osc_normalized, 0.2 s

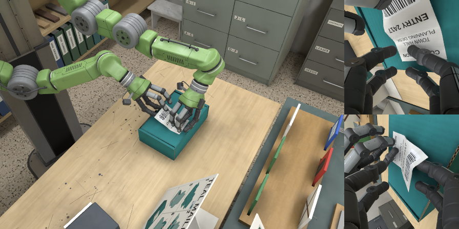R 550 248 121, 73 33 -59, -54 -24 -81, 42, tips 18 -29 146, 18 29 147, -18 29 146, -18 -29 147. L 644 246 99, 3 -56 -83, 20 82 -54, 15, tips 20 16 146, 18 -15 146, -18 -15 147, -18 14 146. Base. Camera 1067 -226 934, -45 45 -77, 70 71 1

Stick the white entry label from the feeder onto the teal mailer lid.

[0.000, 0.000, 0.000, 0.000, 0.000, 0.000, 0.34, 0.000, 0.000, 0.000, 0.000, 0.001, -0.007, 0.000, 0.000, 0.000, 0.000, 0.000, 0.000, -0.001, 0.004, -0.002, -0.004, 0.007, 0.012, 0.56, -0.006, -0.001, 0.000, 0.000, 0.000, 0.000, 0.000, 0.000, 0.000, 0.000, 0.000, 0.000, -0.001, 0.000, -0.001]
